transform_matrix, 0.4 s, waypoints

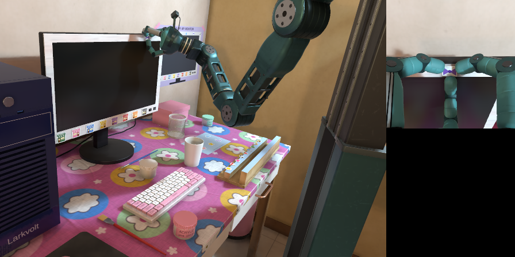R 573 -313 450, 93 -36 1, -30 -81 -51, 18, tips 0 -18 137, 14 8 137, -15 8 137. Base. Camera 188 798 548, 14 -92 -36, -98 -19 11
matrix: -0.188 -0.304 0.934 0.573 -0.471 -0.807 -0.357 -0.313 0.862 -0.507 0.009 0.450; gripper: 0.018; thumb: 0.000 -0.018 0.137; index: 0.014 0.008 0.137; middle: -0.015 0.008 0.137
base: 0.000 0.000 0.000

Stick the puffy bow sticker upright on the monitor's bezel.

matrix: -0.188 -0.304 0.934 0.576 -0.467 -0.809 -0.358 -0.314 0.864 -0.503 0.011 0.450; gripper: 0.003; thumb: 0.000 -0.016 0.135; index: 0.012 0.005 0.135; middle: -0.013 0.005 0.135
